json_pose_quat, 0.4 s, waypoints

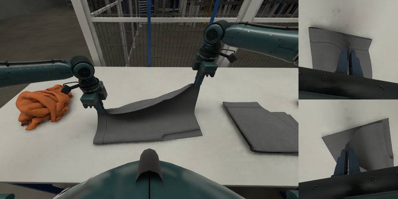R 531 -216 970, 1 1 -100, -100 1 -1, 5. L 442 215 892, -1 0 -100, 100 -1 -1, 6. Base. Head 0 45. Camera 111 0 1290, 71 0 -71, 0 -100 0
{"right": {"position": [0.531, -0.216, 0.970], "rotation": [0.005, -0.705, 0.709, 0.001], "gripper": 0.005}, "left": {"position": [0.442, 0.215, 0.892], "rotation": [0.004, -0.710, -0.704, 0.001], "gripper": 0.006}, "base": [0.000, 0.000, 0.000], "head": [0.001, 0.785]}

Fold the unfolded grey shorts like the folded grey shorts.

{"right": {"position": [0.559, -0.214, 0.936], "rotation": [0.006, -0.709, 0.706, -0.003], "gripper": 0.000}, "left": {"position": [0.452, 0.216, 0.880], "rotation": [0.002, -0.708, -0.707, -0.001], "gripper": 0.004}, "base": [-0.001, 0.000, 0.000]}
